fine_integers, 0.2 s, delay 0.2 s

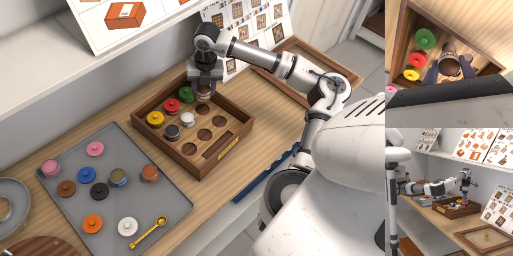R 687 -225 114, 0 1 -100, -71 -71 -1, 48. Base. Camera 205 351 967, 39 -42 -82, -73 -68 1
68656,-22520,11442,-28959,11963,42,4826,0,0,0

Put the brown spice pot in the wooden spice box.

68656,-22501,9432,-28960,11970,31,3828,-3,-10,0
